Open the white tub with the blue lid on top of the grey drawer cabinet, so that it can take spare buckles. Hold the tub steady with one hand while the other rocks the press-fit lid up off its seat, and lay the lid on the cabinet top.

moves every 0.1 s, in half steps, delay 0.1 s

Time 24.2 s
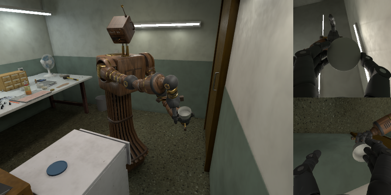C522 R543615467520593532508466594105t500438645i523561646m500561646r477561646e474579509 L563632492477434429597482485073t500550645i523465647m500459647r477463647e534634599

R570484573
R560504570504502498500
R548528562
R530542546502502499500
R515544531
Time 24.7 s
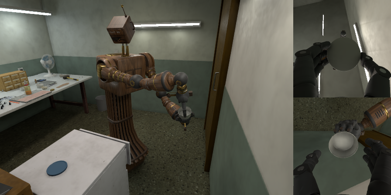C522 R560617485521591534508463593105t500438645i523561646m500561646r477561646e483581519 L563632492477434429597482485073t500550645i523465647m500459647r477463647e534635599

R505534517500502500500
R502520510
hold
hold
R498500501
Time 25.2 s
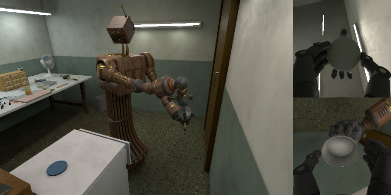C522 R561624489522591534510463593105t500438645i523561646m500561646r477561646e484591522 L563632492477434429597482485073t500550645i523465647m500459647r477463647e534635599

hold
Rt500504500i500494500m500495500r500494500
R500498500499498498500t500511500i500487500m500488500r500487500
R500498500499496498500i500487500m500488500r500487500
Rt500509500i500487500m500488500r500487500
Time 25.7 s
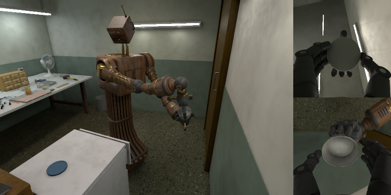C522 R561624489522591534508463593093t500443645i523553646m500554646r477553646e484591522 L563632492477434429597482485073t500550645i523465647m500459647r477463647e534635599

Rt500504500i500487500m500488500r500487500
Rt500493500i500487500m500488500r500487500
Ri500487500m500500501r500488500
Ri500488500m500501500r500500501
Rt500506500i500500501m500499500r500500501
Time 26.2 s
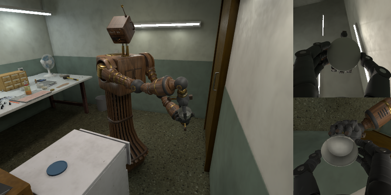C522 R561623489522591534507463593085t500441645i523537646m500544647r477538646e484591522 L563632492477434429597482485073t500550645i523465647m500459647r477463647e534634599

Rt500513500i500499500m500495500r500498500
Rt500518500i500496499m500493499r500494499 Lm500512498
Rt500517500i500492499m500491500r500492499
Ri500491498m500491499r500491498
Rt500514500m500490499
Ri500491499r500491499
Lt500484500i500509499m500508499r500510499
R500500500500502500500 Lt500495500i500502500m500502500r500503500
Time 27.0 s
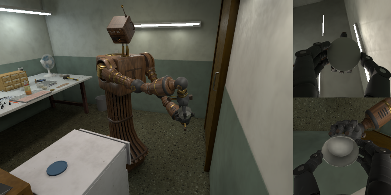C522 R561624489522591534508463593080t500446645i523538646m500544646r477539647e484591522 L563632492477434429597482485073t500550645i523465647m500459646r477463647e534634599

R500500500501504502500 Lt500501500i500499500m500499500r500499500
Lt500502500i500498500m500498500r500497500
R498498501 Lt500503500i500497500m500497500r500496500
Lt500504500i500495500m500495500r500494500
R499496498 Lt500513500i500478499m500486500r500482500
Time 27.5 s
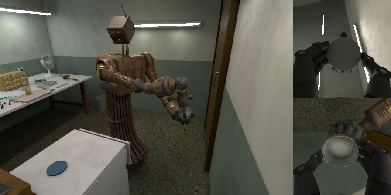C522 R561624489522591534509463592079t500447645i523537646m500543646r477538647e484591522 L563632492477434429597482485078t500552645i523463647m500457646r477461647e534634599

R500488494 Lt500519500i500471499m500481500r500477500
R496472484499500498500 Lt500520500i500471499m500480500r500478500
R489452468498498496500 Lt500512500i500483499r500485499
R477444451497496497500 Lt500504500m500490500r500490499
R458462437496498500500
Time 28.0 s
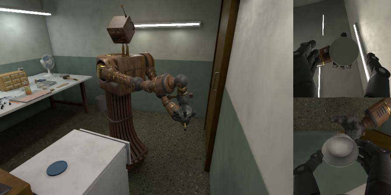C522 R560618485523591534509463593079t500447645i523537646m500543646r477538647e483584519 L563632492477434429597482485120t500573645i523431646m500435647r477435647e534635599

R441488427494498500500 Lm500497500
R433506424493498499500
R431514425491500499500
R430518426492500501500
R427516429491500499500
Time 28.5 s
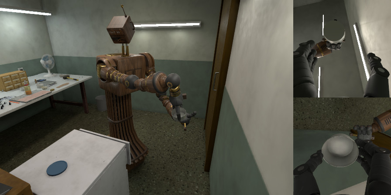C522 R545615465523593529507469595079t500447645i523537646m500543646r477538647e475580510 L563632492477434429597482485125t500572645i523430646m500430647r477430647e534635599

R424514432488500498500
R423516435489500500500
R422516438489500500500
R419518441488500498500
R417516442488500498500
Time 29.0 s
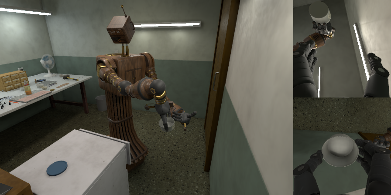C522 R524620446523595520507478597079t500447645i523537646m500543646r477538647e464588502 L563632492477434429597482485125t500572645i523430646m500430647r477430647e534634599

R414514445490500498500
R412514450490500498500
R409518454488500498500
R407518459488502498500
R405516464489502500500
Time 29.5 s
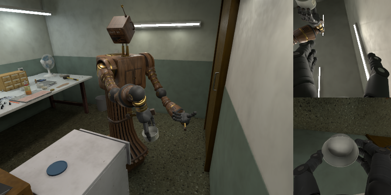C522 R500624431525596510506488599079t500447645i523537646m500543646r477538647e448598497 L563632492477434429597482485125t500572645i523430646m500430647r477430647e534634599

R402516470490500502500
R402516474492500501500
R401518481493502503500
R399518486493502505500
R398518495493500505500
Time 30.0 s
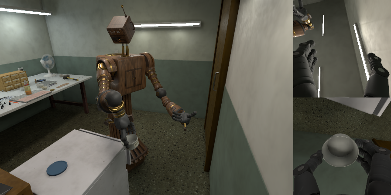C522 R473629422524597500508498600079t500447645i523537646m500543646r477538647e428608494 L563632492477434429597482485125t500572645i523430646m500430647r477430647e534634599

R399516502496500506500
R399516508499502509500
R399516512500502511500
R399518519501500513500
R403518523501500513500
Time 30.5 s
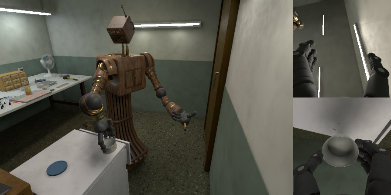C522 R444634423517598497509502600079t500447645i523537646m500543646r477538647e404613496 L563632492477434429597482485125t500572645i523430646m500430647r477430647e534634599

R408516528501500513500
R413516530504500514500
R423516528504500514500
R435518525503500512500
R452526520504500509500
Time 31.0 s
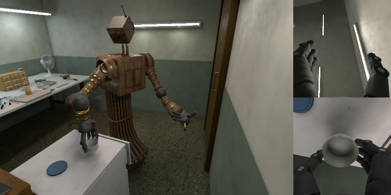C522 R419640430505600498508501600079t500447645i523537646m500543646r477538647e379611503 L562632492477434429597482485125t500572645i523430646m500430647r477430647e534634599

R467532514
R483534505501500502500
R493530503501500502500
R498522501
R500512500
